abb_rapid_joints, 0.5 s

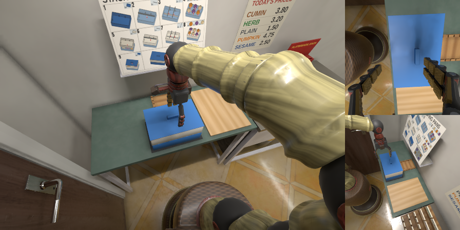R joints -22 -15 24 104 0 65 97, 420 162 247, 2 1 -100, 97 26 2, 102. Torso joints 60. Base. Camera 46 190 771, 57 -2 -82, -3 -100 0
MoveAbsJ [-22.4,-15.0,23.9,104.5,0.2,65.3,97.2], vmax, fine, tool0;
g_MoveTo 102.3;
Set_torso [59.9];
Set_base [0.0,0.0,0.0];

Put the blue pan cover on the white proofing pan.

MoveAbsJ [-22.6,-16.7,23.3,105.6,0.2,67.1,97.5], vmax, fine, tool0;
g_MoveTo 131.5;
